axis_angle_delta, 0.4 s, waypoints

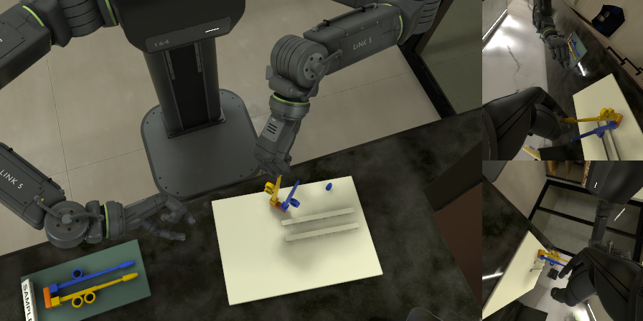R 542 -130 139, 63 62 -46, -69 73 4, 10, tips 13 23 104, 13 56 106, 5 36 62, -8 34 56, -18 33 50. L 512 65 202, 39 23 -89, -41 91 5, 0, tips 14 -31 104, 13 -49 105, 6 -38 53, -9 -36 47, -18 -35 43. Base. Camera 764 -100 898, -38 14 -91, 32 95 0

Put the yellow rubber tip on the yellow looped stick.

right position: 0.0 0.0 0.0; rotation: -1.00 0.09 0.01 0.1; gripper: 1.1; thumb: 0.0 0.1 0.0; index: 0.0 0.0 0.0; middle: 0.0 0.0 0.0; ring: 0.0 0.0 -0.1; little: 0.0 0.0 0.0
left position: 0.1 0.0 -0.9; rotation: 1.00 -0.05 0.01 1.9; gripper: 0.0; thumb: 0.1 -1.0 -0.3; index: 0.2 1.0 -0.4; middle: 0.0 0.0 0.0; ring: 0.0 0.0 0.0; little: 0.0 0.0 0.0
base: 0.0 0.0 0.0
